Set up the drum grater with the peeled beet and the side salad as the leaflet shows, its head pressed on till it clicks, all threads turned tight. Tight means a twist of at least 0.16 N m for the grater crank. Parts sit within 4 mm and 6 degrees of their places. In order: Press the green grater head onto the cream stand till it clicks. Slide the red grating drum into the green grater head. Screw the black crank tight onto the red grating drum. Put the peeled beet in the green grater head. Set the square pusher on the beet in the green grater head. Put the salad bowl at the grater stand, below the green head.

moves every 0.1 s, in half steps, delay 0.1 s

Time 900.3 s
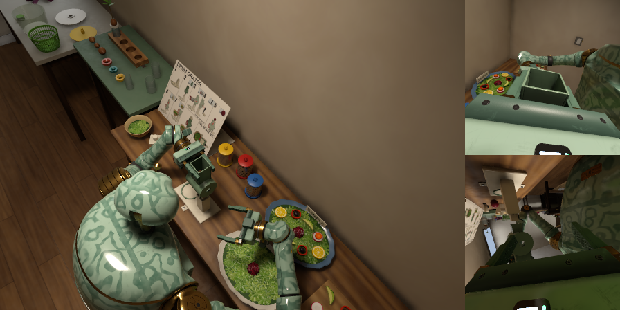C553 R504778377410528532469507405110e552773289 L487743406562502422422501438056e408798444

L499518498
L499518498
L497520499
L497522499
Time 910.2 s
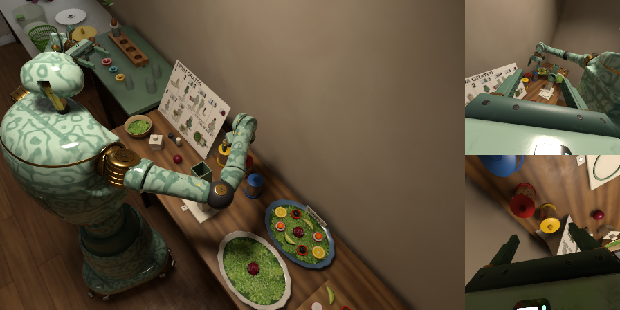C553 R516772459491596527405500468100e499724376 L379708514589501454454501411078e285757514

R561550491
R555542492
R537530494
R519520497
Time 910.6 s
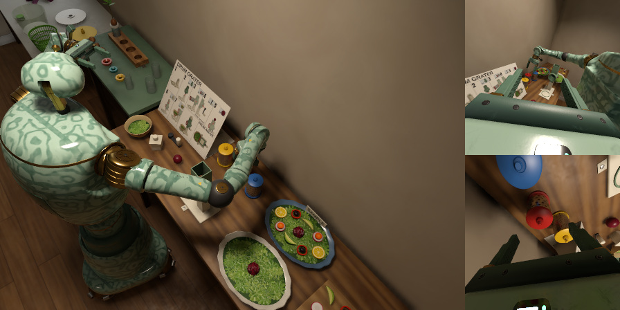C553 R529782457490596527405499468100e499728379 L379708514589501454454501411078e285757514

R507508500
hold
R500498500
hold
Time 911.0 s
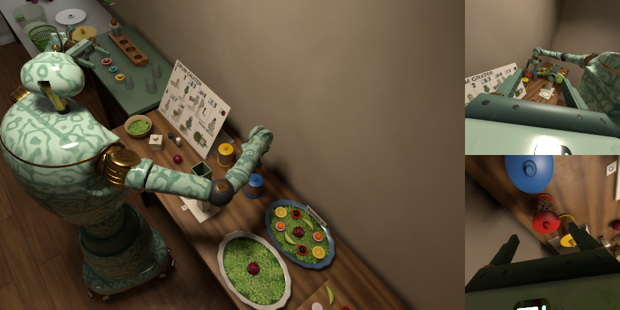C553 R531785457491596527405500468100e499729381 L379708515589501454454501411078e285757514

hold
hold
hold
R501498497
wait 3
R493520500
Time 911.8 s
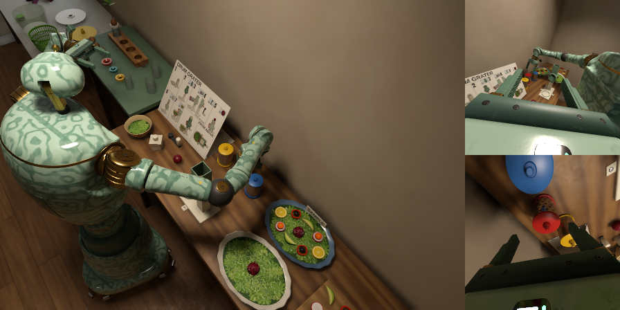C553 R531785456491596527405500468100e499729380 L379708514589501454454501411078e285757514

R487542502500502500500
R484560508
R486568512
R488566515
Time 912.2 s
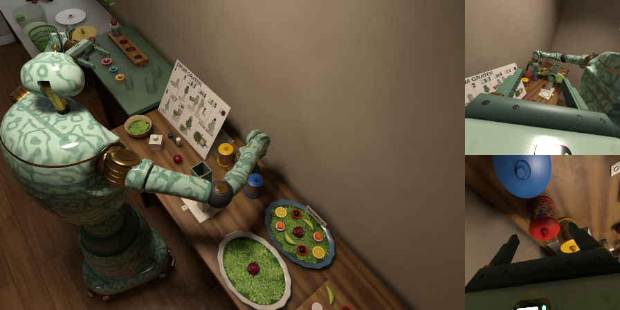C553 R529793457491596527405500469100e498732381 L379708514589501454454501411078e285757514

R493556514
R495538511
R496522505
R498510501
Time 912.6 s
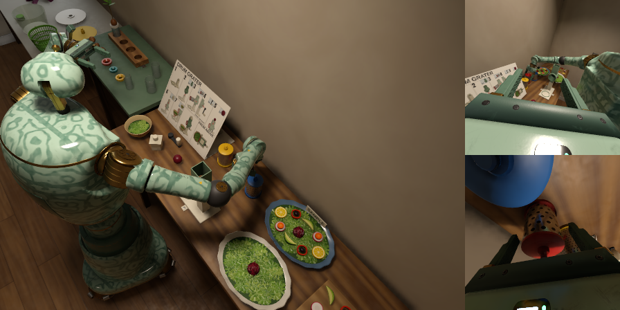C553 R528804460491596527405500468100e497737385 L379708515589501454454501411078e285757514

hold
hold
R500498500500500500460
R500498500500500500460
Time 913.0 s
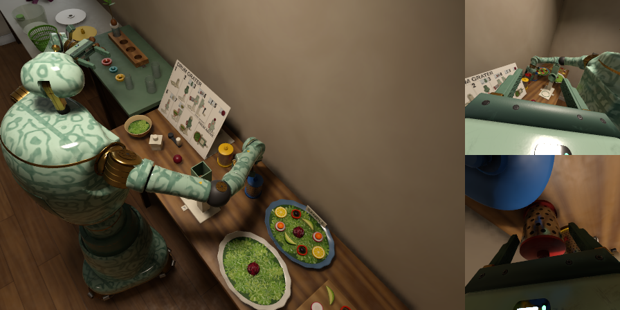C553 R527807460491596527405500468100e497738385 L379708515589501454454501411078e285757514

R500498500500500500467
hold
hold
hold
R499490498 L503500501503500498522
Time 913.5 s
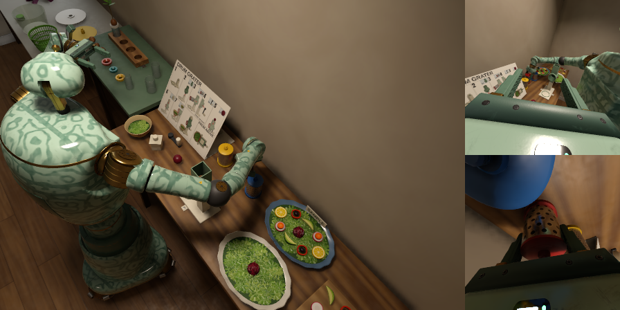C553 R527806460491596527405500468068e497738385 L379708515589501454454501411078e285757514

R499480496 L507500503507500496500
R501466494 L511500505515502490500
R501450494 L512500504524502486500
R500432493502504503500 L515502504531502482500
